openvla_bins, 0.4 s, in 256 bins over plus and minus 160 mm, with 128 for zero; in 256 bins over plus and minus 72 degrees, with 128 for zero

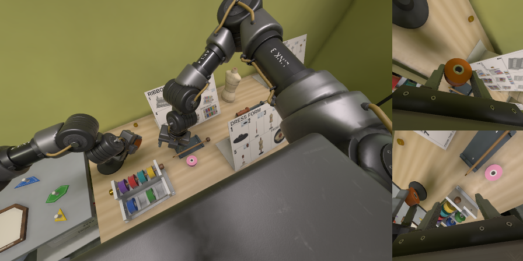R -111 69 599, -32 51 80, 94 25 22, 78. L -275 59 627, 0 2 100, 48 -88 2, 57. Base. Camera 738, 0 -56 -83

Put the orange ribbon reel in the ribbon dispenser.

159 77 171 158 111 92 180 138 192 85 110 139 80 106 128 128 128
